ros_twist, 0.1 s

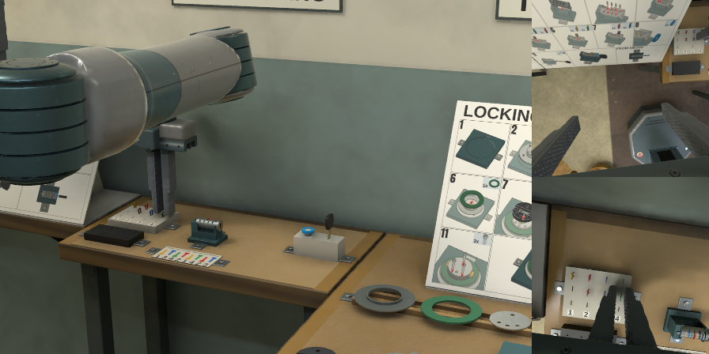R 748 -25 34, 0 0 -100, -9 -100 0, 13. L 613 272 306, 0 0 -100, 0 -100 0, 128. Camera -635 -754 590, 89 34 -31, 35 -94 -2

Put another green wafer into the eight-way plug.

right_twist: {linear: {x: 0.000, y: -0.001, z: 0.000}, angular: {x: 0.00, y: 0.00, z: 0.00}}
right_gripper: {position: 0.010}
left_twist: {linear: {x: 0.000, y: -0.001, z: 0.000}, angular: {x: 0.00, y: 0.00, z: 0.00}}
left_gripper: {position: 0.128}
